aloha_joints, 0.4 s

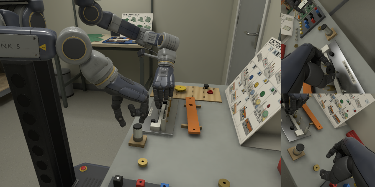R joints 89 91 -97 119 88 -46 0, 407 -273 137, 0 1 -100, 86 50 1, 20, tips 15 22 125, 15 71 126, 7 43 74, -10 40 66, -22 39 59. L joints 30 64 -85 90 85 -63 -37, 436 -14 58, 0 -1 -100, -1 100 -1, 9, tips 15 -30 124, 15 -64 125, 6 -45 63, -10 -43 56, -22 -41 51. Torso joints 568. Base. Camera 545 -718 426, -22 88 -42, 97 24 -2
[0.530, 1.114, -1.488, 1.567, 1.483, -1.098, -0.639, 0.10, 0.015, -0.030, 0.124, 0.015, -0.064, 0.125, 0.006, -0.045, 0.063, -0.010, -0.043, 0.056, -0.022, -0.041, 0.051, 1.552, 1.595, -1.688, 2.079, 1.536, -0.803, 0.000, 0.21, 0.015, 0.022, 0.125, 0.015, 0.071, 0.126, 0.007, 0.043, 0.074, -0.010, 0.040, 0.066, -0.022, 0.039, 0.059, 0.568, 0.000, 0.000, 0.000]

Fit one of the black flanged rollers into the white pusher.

[0.534, 1.100, -1.498, 1.564, 1.473, -1.089, -0.648, 0.00, 0.016, -0.043, 0.120, 0.018, -0.052, 0.121, 0.006, -0.045, 0.063, -0.010, -0.043, 0.056, -0.021, -0.041, 0.051, 1.552, 1.595, -1.688, 2.079, 1.536, -0.803, 0.000, 0.21, 0.015, 0.022, 0.125, 0.015, 0.072, 0.126, 0.007, 0.044, 0.074, -0.010, 0.040, 0.066, -0.021, 0.039, 0.059, 0.568, 0.000, 0.000, 0.000]
